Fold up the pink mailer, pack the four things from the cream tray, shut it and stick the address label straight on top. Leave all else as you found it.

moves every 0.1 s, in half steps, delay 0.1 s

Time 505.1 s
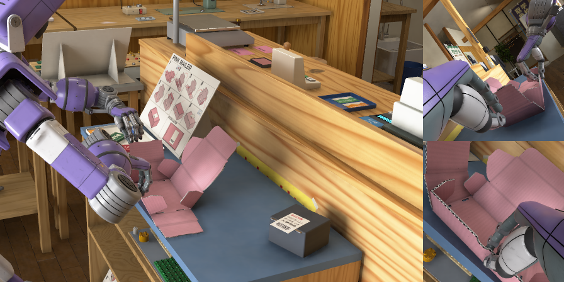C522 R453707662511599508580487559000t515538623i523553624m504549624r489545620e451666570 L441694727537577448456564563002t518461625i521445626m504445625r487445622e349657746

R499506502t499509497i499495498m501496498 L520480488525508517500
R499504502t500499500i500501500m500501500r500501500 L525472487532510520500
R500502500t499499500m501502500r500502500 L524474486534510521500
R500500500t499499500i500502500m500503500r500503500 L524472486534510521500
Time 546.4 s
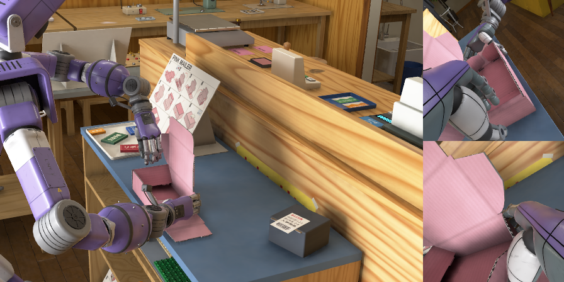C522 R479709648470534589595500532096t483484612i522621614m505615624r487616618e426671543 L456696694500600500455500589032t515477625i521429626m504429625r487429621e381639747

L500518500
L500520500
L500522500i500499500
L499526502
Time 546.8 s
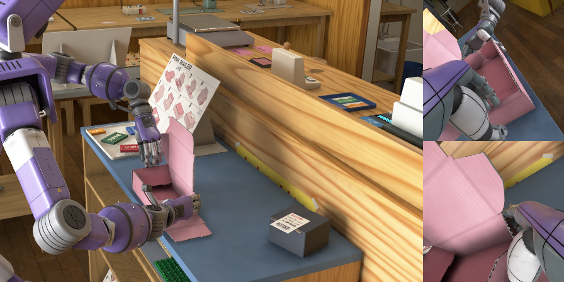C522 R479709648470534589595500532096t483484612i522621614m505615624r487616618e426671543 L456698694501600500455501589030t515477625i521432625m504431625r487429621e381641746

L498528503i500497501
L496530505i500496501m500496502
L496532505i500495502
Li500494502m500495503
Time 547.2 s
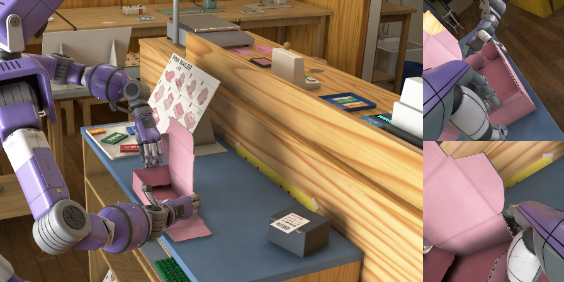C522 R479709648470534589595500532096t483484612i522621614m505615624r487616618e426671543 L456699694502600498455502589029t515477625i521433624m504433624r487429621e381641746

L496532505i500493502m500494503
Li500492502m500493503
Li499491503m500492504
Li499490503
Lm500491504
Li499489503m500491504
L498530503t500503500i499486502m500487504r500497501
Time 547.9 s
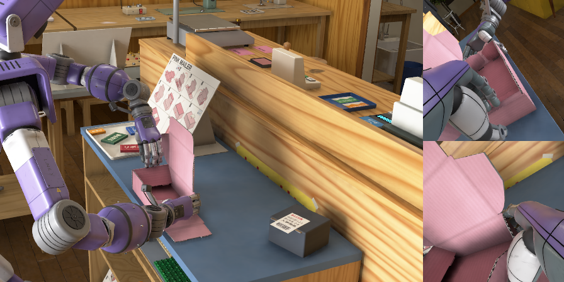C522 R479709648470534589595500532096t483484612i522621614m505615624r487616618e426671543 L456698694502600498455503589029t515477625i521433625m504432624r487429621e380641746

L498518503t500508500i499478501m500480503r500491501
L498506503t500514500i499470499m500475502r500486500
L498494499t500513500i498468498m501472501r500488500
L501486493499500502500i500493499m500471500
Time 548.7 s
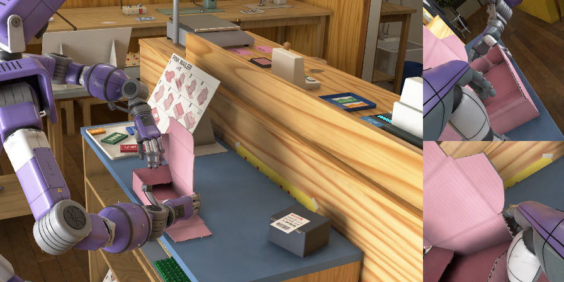C522 R479709648470534589595500532096t483484612i522621614m505615624r487616618e426671543 L457697692507599489452513587065t515492625i521413625m504411625r487414622e377643747

L508512483477490487500
L509516482483492489500
L508520481488496493500
L508524481
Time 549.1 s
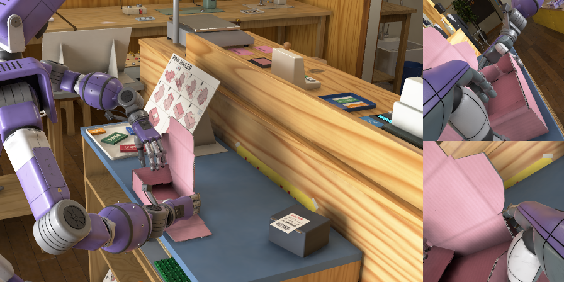C522 R479709648470534589595500532096t483484612i522621614m505615624r487616618e426671543 L459700688515596477449528581063t515493625i521414625m504414625r487414622e374648746

L508528483
L507524488502498501500
L502514494
hold
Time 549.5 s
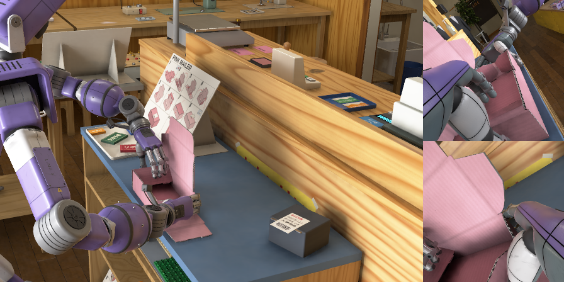C522 R479709648470534589595500532096t483484612i522621614m505615624r487616618e426671543 L460704685515596477448528581063t515493625i521414625m504414625r487414622e376651744

hold
hold
L501506496511500506500t500498500i500504500m500504500r500504500
L502510494520500513500t500497500i500505500m500505500r500505500
L504514495525502517500m500505500
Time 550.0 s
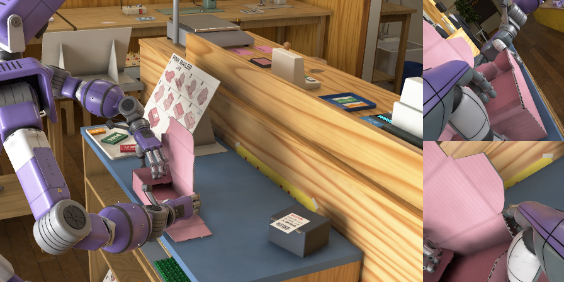C522 R479709648470534589595500532096t483484612i522621614m505615624r487616618e426671543 L460705685512597481447523582061t515492625i521416626m504416625r487416622e379649744

L501518498527500518500t500497500i500505500m500505500r500505500e545470492
L500518500528500516500t500497500i500505500m500505500r500505500
L499516502526500515500t500497500i500505500m500505500r500505500
L499516502523500516500t500496500i500505500m500499500r500506500
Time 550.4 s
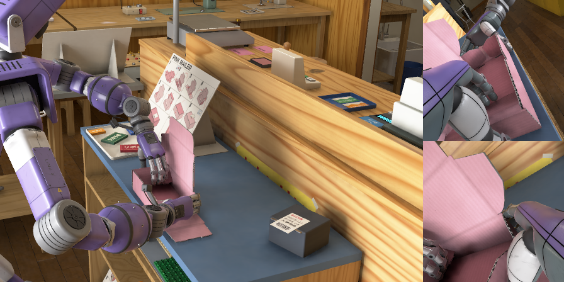C522 R479709648470534589595500532096t483484612i522621614m505615624r487616618e426671543 L460709685500600500446500584051t515488625i521423626m504422625r487422622e387644742

L499516504522500514500t500496500i500505500r500506500
L499514504520500513500t500496500i500505500r500502500
L498510503517500511500t500495500i500505500r500499500
L498506503514500508500t500495500i500506500
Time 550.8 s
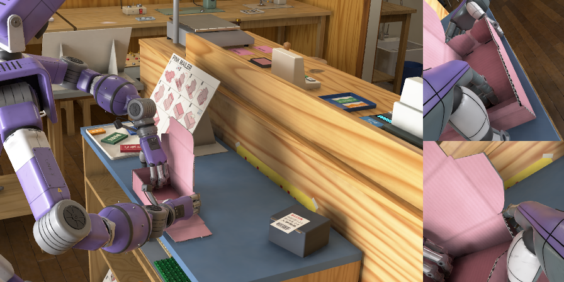C522 R479709648470534589595500532096t483484612i522621614m505615624r487616618e426671543 L459712687491598515447482583044t515484625i521429626m504421625r487427622e393642739

L496504505511500506500t500494500i500501500
L496504505505500504500t500494500
L496502505t500495500
L496502505t500495500
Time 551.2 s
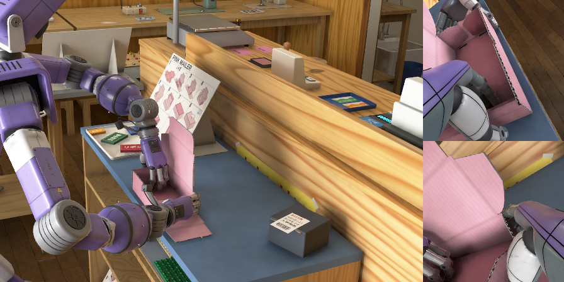C522 R479709648470534589595500532096t483484612i522621614m505615624r487616618e426671543 L459712688487597520448476582037t515477625i521430626m504421625r487426622e395641738

L496502505t500495500
L496500505t500495500
L496500505t500495500
Lt500495500
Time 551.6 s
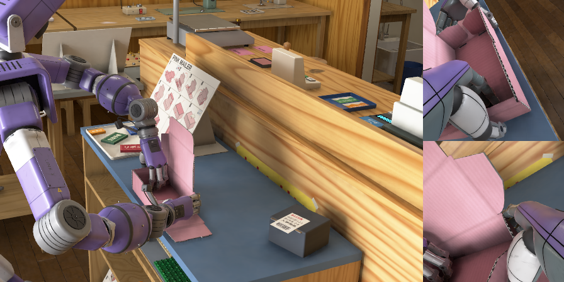C522 R479709648470534589595500532096t483484612i522621614m505615624r487616618e426671543 L458712688487597520448476582031t515471625i521429626m504421625r487425622e394641739

L500500503t500495500
L500500503495500496500t500495500
L499498504491500493500t500493498i500506499m500503500r500502499
L498498503488500493500t502479491i500515496m500507498r500504499
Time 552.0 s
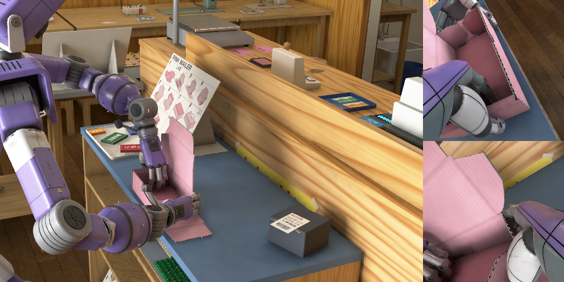C522 R479709648470534589595500532096t483484612i522621614m505615624r487616618e426671543 L458712689489598518447479582027t515467625i521429626m504421625r487425622e392642740

L499498502488500493500t504467483i499522493m500511497r501506499
Lt505466481i499520492m500510497r501505499
Lt504471484i500515495m500507499r500505499
hold
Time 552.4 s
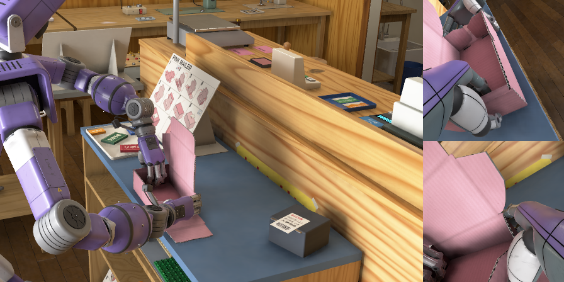C522 R480709648471534589595500531096t483484612i522621614m505615624r487616618e426671542 L458712690492599512447485583007t515457621i520439623m504432622r488432621e389643741

Lt505472485i500517494m500502500r500503500
Lt505471484i499518493m500503499r500503500
L501500493508500506500t505470483i498519492m500503499r500503500
L502504491519500512500r500504499
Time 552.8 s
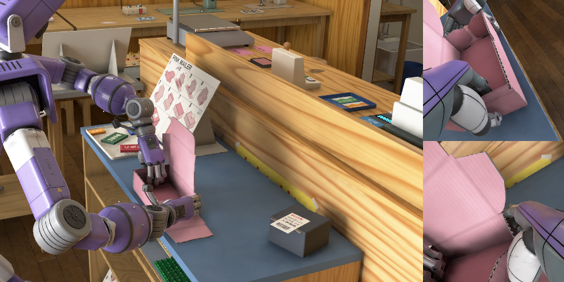C522 R480709648471534589595500531096t483484612i522621614m505615624r487616618e427670542 L457712690491599514447484583005t515457622i521439624m504435622r488433621e390643741

L503504492526500515500e547478476
L504504495525500514500t505469483
L502504497515500509500i501519493
Lt506468482i501518493
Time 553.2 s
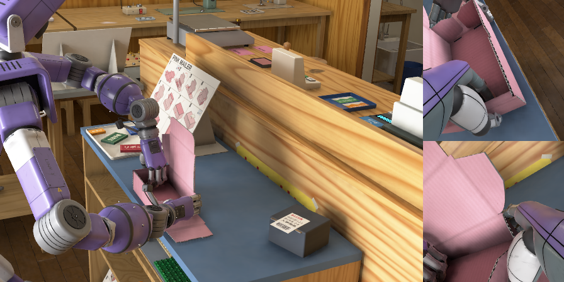C522 R480709648471534589595500531096t483484612i522621614m505615624r487616618e427671542 L457712689483594528449467579006t514458623i519440623m504436622r487435620e397639737

hold
L500504500
L500506500503500502500
L500510497508500506500
L502516494513500510500
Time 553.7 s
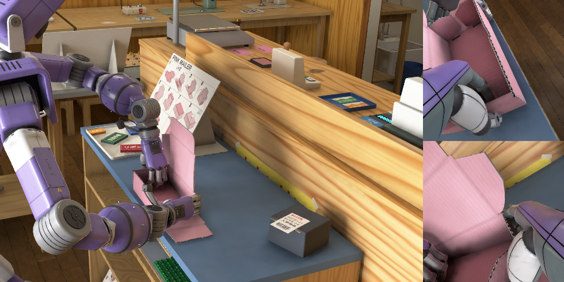C522 R480709648471534589595500531096t483484612i522621614m505615624r487616618e427671542 L458713689482594530449465579006t515459623i520440623m504436622r488435620e398639736

L503520492514500511500
L503524492514500511500t505466481
L501524493513500510500
hold
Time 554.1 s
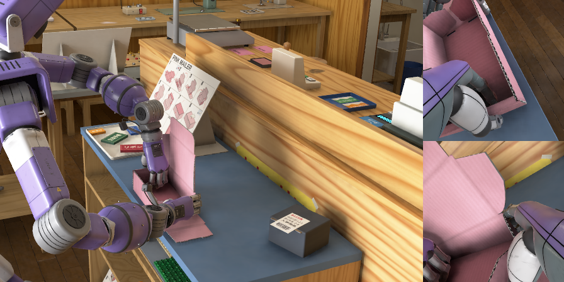C522 R479709648471534589595500531096t482484612i522621614m504615624r487616618e427671543 L458713689478591535451458576007t515461623i521441623m504436622r488436620e402639733

Rr500498502
Rr500497503
Rr500495504
Rr501492504
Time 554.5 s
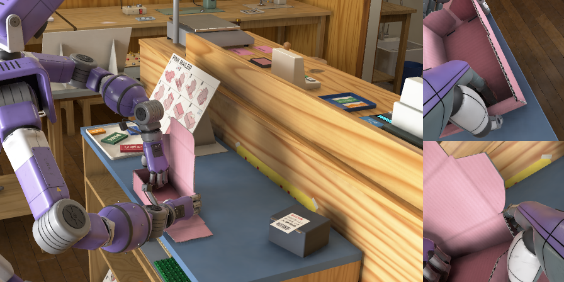C522 R479709648471534589595500531096t482484612i522621614m504615624r486618618e427670542 L458713689478591535451459577007t515461623i521441623m504436622r488436620e402639733

Rr501489504 Lt504472487i500512496m500501500
Rr501492503 Lt501490497i500504499r500501500
Lt500501500i500499500m500499500r500499500
Lm500498500r500498500
Lt500499500i500497501m500496501r500497500
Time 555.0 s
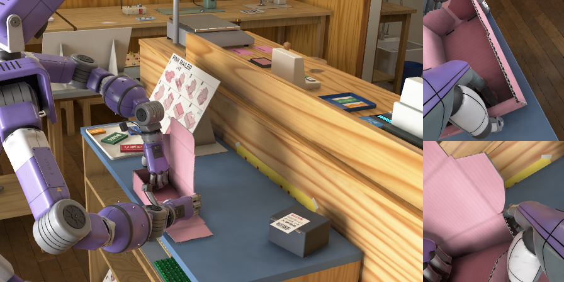C522 R479709648471534589595500531096t483484612i522621614m505615624r487618618e427670542 L458714689478591536451458576012t515467624i521441622m504439620r488435620e402639732

Lt500498500i500497501m500494502r500497500
Lt500502499i500492501m500489503r500494501
Lt501507499i500487502m500485504r500493501
Lt501508500i500484503m500481505r500491502
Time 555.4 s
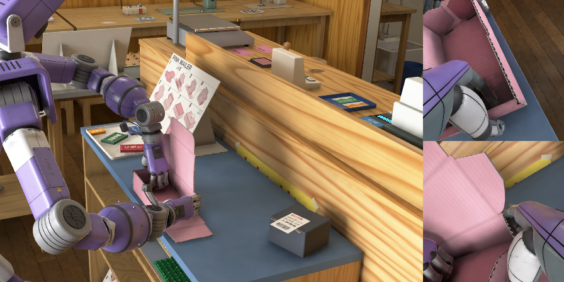C522 R479709648471534589595500531096t483484612i522621614m505615624r487618618e427670542 L458714689477590537451457576016t515470624i521440622m504438620r488433620e402639732

Lt501508501i500482504m499479506r500490502
Lt500503501i500480504m499476506r500489503
Li500479503m499475505r499489502
Li501477503m499473505r499490502
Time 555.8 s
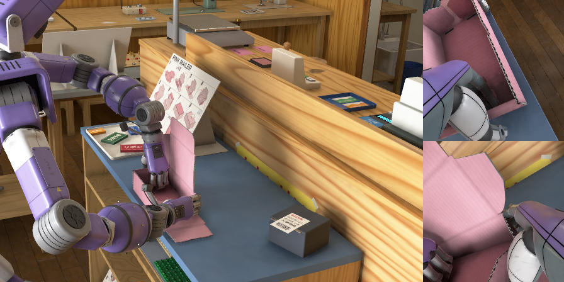C522 R479709648471534589595500531096t483484612i522621614m505615624r487618618e427670542 L458713689477590538451456575028t515477624i520435623m504433622r488429621e403638732

Li501476503m499473505r499490502
L500522497500502503500i501476503m499472505r499490502
L498518499494502498500i501475502m499471504
L498514499486500495500i501474502m499471504
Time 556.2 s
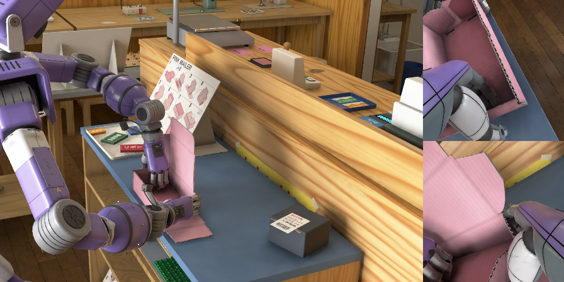C522 R479709648471534589595500531096t483484612i522621614m505615624r487618618e427671542 L458712689478591536451458576032t515477624i521432625m504428624r487424622e402638733

L500510497483500492500i500475501m499471503
L498508499485500493500i500478501r500498500
L498504499485500491500i500481500r500507499
L497500500485500491500i500488499m499484501r501510499
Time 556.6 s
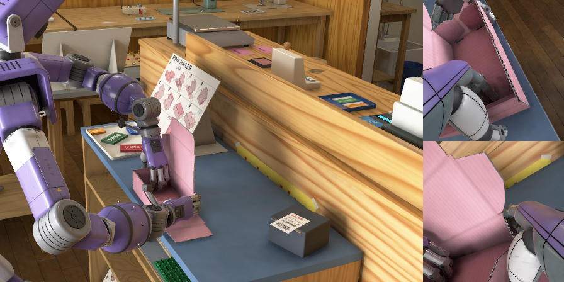C522 R479709648471534589595500531096t483484612i522621614m505615624r487618618e427670542 L459711688485596524448472580050t515477624i521413627m504411627r487419623e396640737

L497480500479502488500i500497499m499491501r501510499
L496458505474502485500i500514500m500499501r501508499
L496442512474508485500i500520500m501516500r500505499e455486531
L492440517479514488500i500518499m501521498r500501500
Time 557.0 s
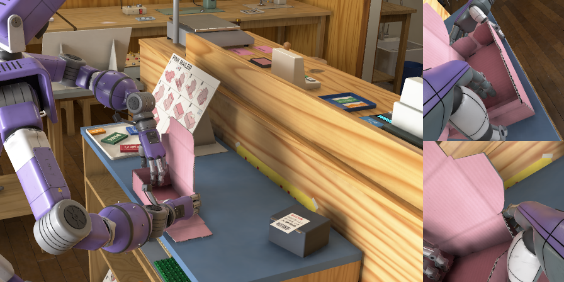C522 R479709648470534589595500532096t483484612i522621614m505615624r487617619e427671543 L458704689495600508448491585048t515477624i521420626m504407628r488430621e388640743

L490446525485514491500m500520497
L487462530489512494500m500512498
L489478524i500501500m500507499
Lm500504500
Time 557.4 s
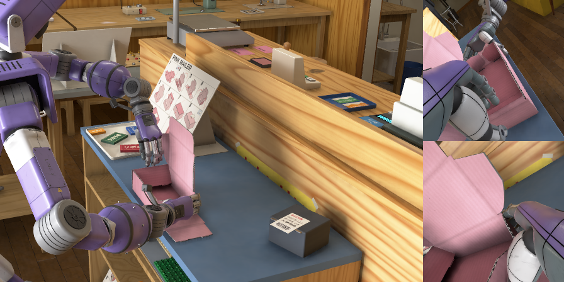C522 R479709648470534589595500532096t483484612i522621614m505615624r487617619e427671543 L456695694501600500455500589033t515477624i521430625m504428625r488430622e381638747

hold
hold
hold
hold
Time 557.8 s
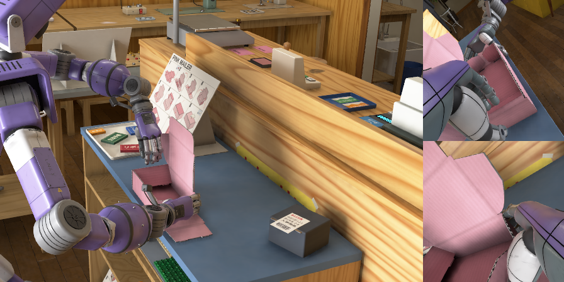C522 R479709648470534589595500532096t483484612i522621614m505615624r487617619e427671543 L456695694500600500455500589032t515477624i521430625m504430625r488430622e382638747

hold
L500502500
hold
hold
hold
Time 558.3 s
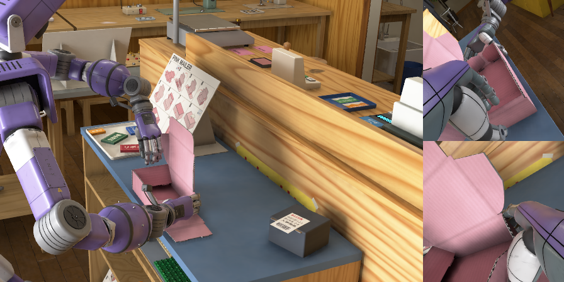C522 R479709648470534589595500532096t483484612i522621614m505615624r487617619e427671543 L456695694500600500455500589032t515477624i521430625m504430625r488430622e382638747

Lt500501500i500498501m500499500
Lt499508501i501490502m500494501r500505498
Lt499521502i501479502m501482502r501521485
Lt500529500i502470499m502472501r502528467
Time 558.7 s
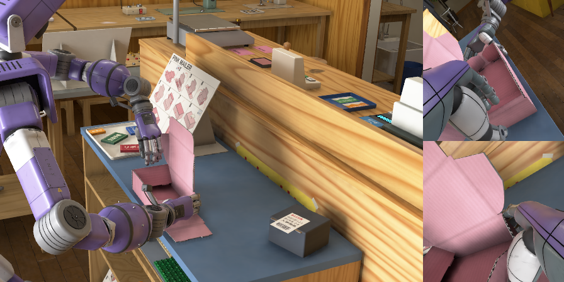C522 R479709648470534589595500532096t483484612i522621614m505615624r487617619e427671543 L456695694500600500455500589041t515481625i522423627m504426626r488433620e382638747

Lt501527497i502478498m502471499r502524454
Li501486497r501509461
Lr500501479
hold
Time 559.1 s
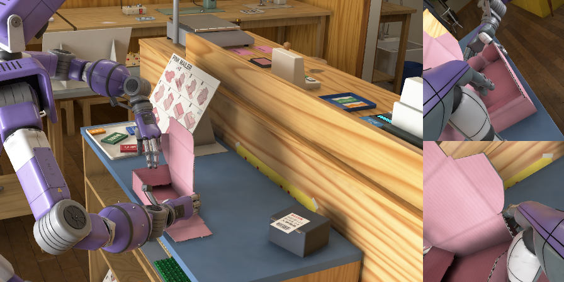C522 R479709648470534589595500532096t483484612i522621614m505615624r487617619e427671543 L456695694500600500455500589096t515511623i523396625m506395626r490460570e382638747

Lr500500498
hold
hold
hold
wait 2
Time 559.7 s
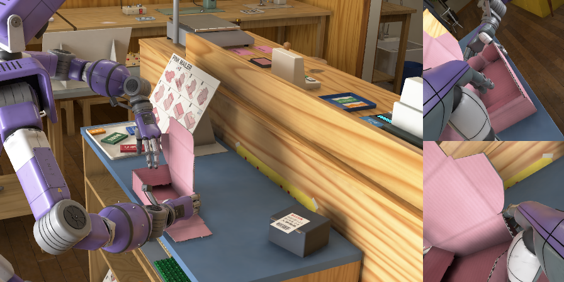C522 R479709648470534589595500532096t483484612i522621614m505615624r487617619e427671543 L456695694500600500455500589096t515512623i523396625m506394625r490460566e382638747

hold
hold
hold
hold
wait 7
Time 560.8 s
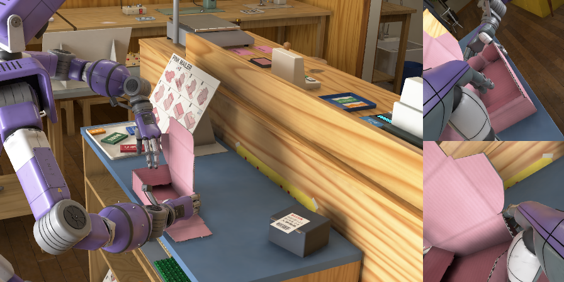C522 R479709648470534589595500532096t483484612i522621614m505615624r487617619e427671543 L456695694500600500455500589096t515512623i523396625m506394625r490460566e382638747

hold
hold
hold
hold
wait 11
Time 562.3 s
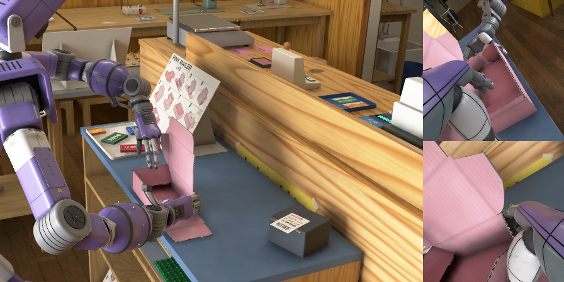C522 R479709648470534589595500532096t483484612i522621614m505615624r487617619e427671543 L456695694500600500455500589096t515512623i523396625m506394625r490460566e382638747

hold
hold
hold
hold
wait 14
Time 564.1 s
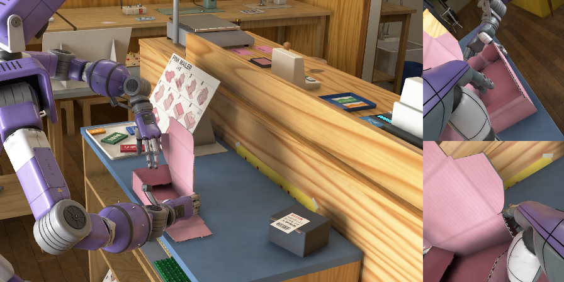C522 R479709648470534589595500532096t483484612i522621614m505615624r487617619e427671543 L456695694500600500455500589096t515512623i523396625m506394625r490460566e382638747

hold
hold
hold
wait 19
L501506496506502489500t500493502i500502501m500502500
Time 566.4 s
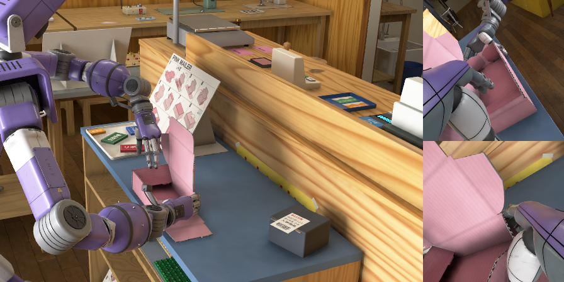C522 R479709648470534589595500532096t483484612i522621614m505615624r487617619e427671543 L456695694500600500455500589096t515512623i523396625m506394625r490460566e382638747

L502512491512502479500t500490502i500505501m500505500
L501516488515502471500
Rr499497500 L503514487513502470500i500504500m500505500
Rr498499499 L503514487513504470500t500497500i500504500m500505500
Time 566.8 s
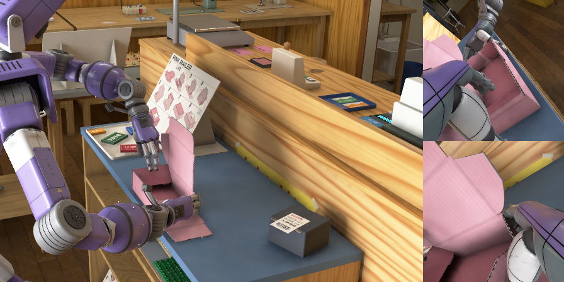C522 R479709648470534589595500532096t483484612i522621614m505615624r487617619e427671543 L457698692515599508456500590088t516503625i523401626m506398625r490460566e378639748

L503516487514504473500m500505500
Rr498496501 L503522490509502482500t500497500i500504500m501505500e496508499
Rr499493502 L502528494t499497500m501505500
Rr500492504 L502530497i501503500m500505500
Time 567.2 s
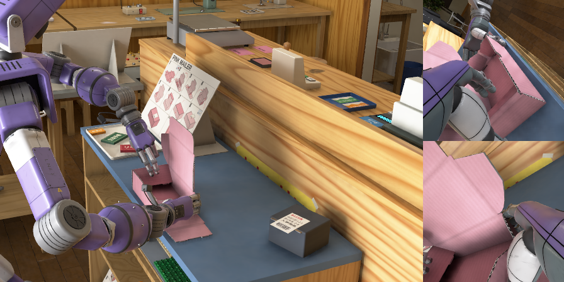C522 R479709648470534589595500532096t483484612i522621614m505615624r486617617e427671543 L458701690531594515458500591080t515500625i523406626m506405625r490460566e377641748

L500530497t500497500i501503500m500505500
Rr501498502 L500522500i500503500m500505500
Rr502497502 L500514500t500498500i500503500m500505500
Rr503496503 L500508500t500498500i500503500m500505500
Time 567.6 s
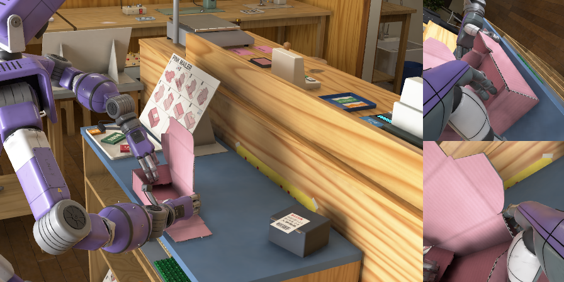C522 R479709648470534589595500532096t483484612i522621614m505615624r486617618e426671543 L458706690531594515458500591072t515497625i524409626m506411625r490460566e377643747

Rr503493504 L500508500t500498500i500498500m500505500
Rr502491504 Lt500497500m500505500
Rr501491503 L500506500m500505500
Lt500498500m500499500
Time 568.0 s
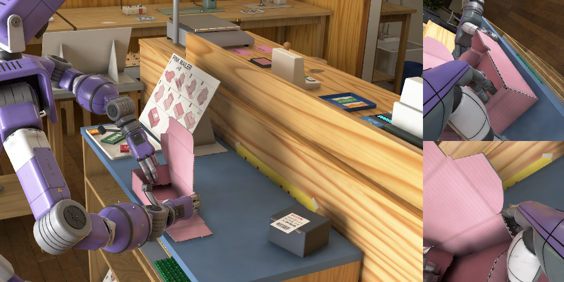C522 R479709648470534589595500531096t484484612i522621615m505615624r488617619e427671543 L458708690531594514458500591067t515494625i524408626m506416625r490460566e377644747

L499506502t500497500i500499500m500498500
Lm500498500
L500506500i500498500
Lt500497500
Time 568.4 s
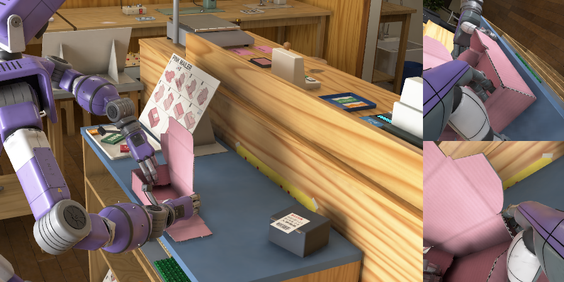C522 R479709648470534589595500532096t484484612i522620615m505615624r488617619e426671543 L458709690531594514458500591065t515491625i524407626m506415625r490460566e377644747

L500504500
Li500498500
L502504501t500497500
hold
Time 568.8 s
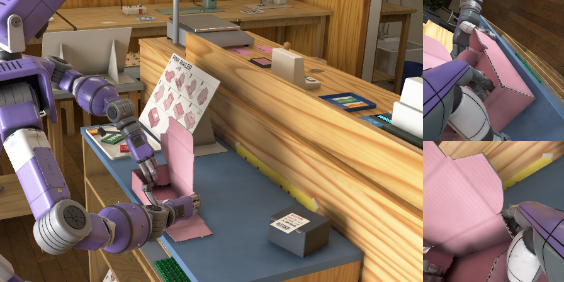C522 R479709648470534589595500532096t484484612i522620615m505615624r488617619e426671543 L458709690531594514458500591064t515489625i524405626m506415625r490460566e377644747

L500502500i500499500
Lt500497500i500499500
hold
Li500499500
Lt500497500
Li500499500
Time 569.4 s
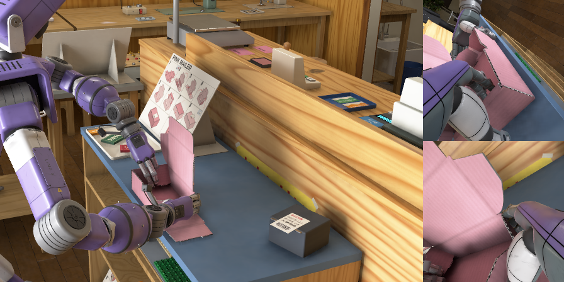C522 R479709648470534589595500532096t484484612i522620615m505615624r488617619e426671543 L458710690531594514458500591060t515483625i524402626m506415625r490460566e377645746

hold
Lt500497500i500499500
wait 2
Lt499497500i500499500
hold
Lt500497500
Lt500497500
Lt500497500
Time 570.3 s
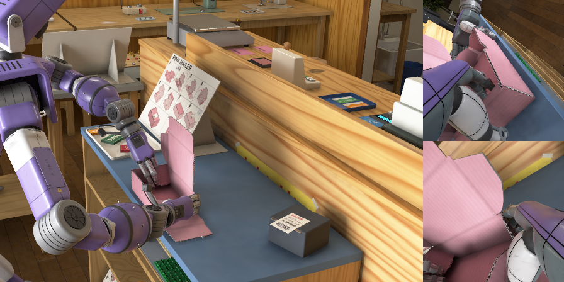C522 R479709648470534589595500532096t484484612i522620615m505615624r488617619e426671543 L458710690531594514458500591055t515477625i524400626m506415625r490460566e377645747

Lt500497500
Lt500496500
hold
Lt500496500
Lt500496500
